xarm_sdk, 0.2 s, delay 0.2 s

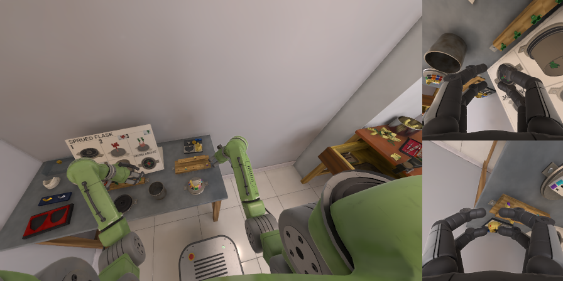R 525 -150 93, 40 20 -89, -47 88 -1, 19, tips 19 -17 130, 18 17 131, -18 17 131, -18 -17 131. L 511 274 121, 32 -32 -89, 76 65 4, 19, tips 18 18 146, 18 -17 146, -18 -18 146, -18 18 146. Base. Camera 108 -17 781, 62 -15 -77, -23 -97 0
right.set_servo_cartesian([525.2, -149.9, 93.1, -179.3, 26.8, -151.6])
right.set_gripper_position(127)
right.move_thumb(18.9, -17.4, 130.3)
right.move_index(18.4, 17.4, 130.7)
right.move_middle(-18.4, 17.2, 130.6)
right.move_ring(-18.4, -17.2, 130.6)
left.set_servo_cartesian([511.1, 273.9, 121.2, 177.5, 26.9, 129.3])
left.set_gripper_position(130)
left.move_thumb(18.4, 17.9, 146.5)
left.move_index(18.4, -17.4, 146.2)
left.move_middle(-18.4, -17.5, 146.2)
left.move_ring(-18.4, 17.5, 146.2)
base.move(0.0, 0.0, 0.0)

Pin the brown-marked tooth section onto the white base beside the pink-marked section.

right.set_servo_cartesian([518.0, -239.5, 127.7, -178.2, 26.7, -137.6])
right.set_gripper_position(126)
right.move_thumb(18.9, -17.9, 130.3)
right.move_index(18.4, 17.5, 130.8)
right.move_middle(-18.4, 17.0, 130.7)
right.move_ring(-18.4, -16.9, 130.6)
left.set_servo_cartesian([527.1, 216.5, 107.2, 177.9, 26.2, 121.7])
left.set_gripper_position(131)
left.move_thumb(18.4, 17.8, 146.4)
left.move_index(18.4, -17.7, 146.3)
left.move_middle(-18.4, -17.9, 146.3)
left.move_ring(-18.4, 17.9, 146.3)
base.move(-0.1, 0.0, 0.0)
